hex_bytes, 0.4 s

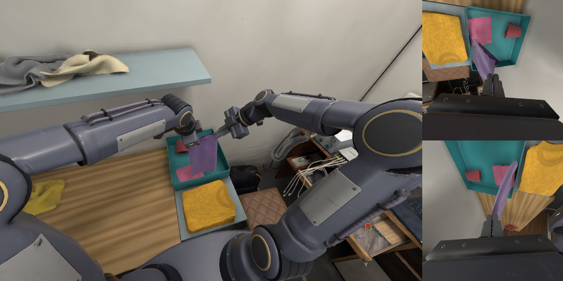R 28 440 443, -67 73 12, 26 39 -89, 2. L -65 434 413, 12 90 42, -26 -38 89, 2. Base. Camera 1573, 0 73 68, 100 0 0

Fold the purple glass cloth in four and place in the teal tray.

A417368FF91A7EA72AFFF7628C4A6169B7FF856FFF800800800
